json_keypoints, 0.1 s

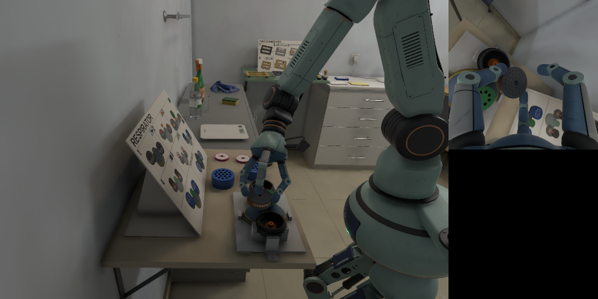R 335 202 132, 8 75 -66, 90 24 38, 61, tips 0 -40 147, 31 17 146, -34 21 147. Base. Camera 322 717 499, 18 -87 -46, -98 -21 3
{"arm": {"points": [325.8, 113.0, 211.3, 299.3, 192.9, 116.7, 371.6, 212.0, 147.0], "thumb": [0.0, -39.6, 146.9], "index": [30.9, 17.5, 146.0], "middle": [-34.1, 20.7, 146.5]}, "base": [0.0, 0.0, 0.000]}

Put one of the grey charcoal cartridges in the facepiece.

{"arm": {"points": [326.3, 112.8, 208.9, 306.2, 194.4, 117.2, 365.1, 210.2, 141.9], "thumb": [0.0, -36.0, 146.5], "index": [31.9, 18.5, 146.0], "middle": [-31.5, 17.4, 145.5]}}
